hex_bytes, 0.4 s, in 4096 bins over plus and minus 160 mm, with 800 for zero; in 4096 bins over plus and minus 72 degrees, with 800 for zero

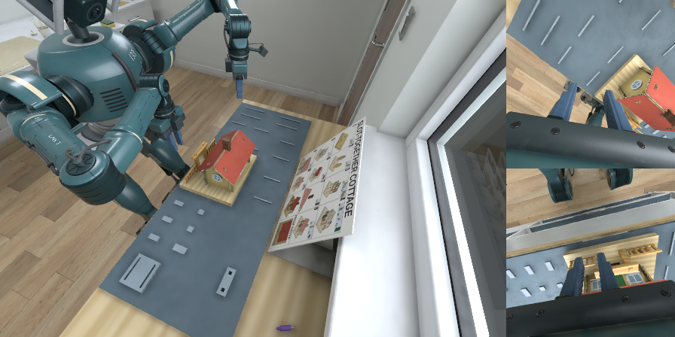R -231 540 556, 10 99 -4, 37 0 93, 22. L -29 448 751, 1 100 -1, 11 -2 -99, 42. Base. Camera 679, 4 76 65, 100 -5 0

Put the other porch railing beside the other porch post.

done
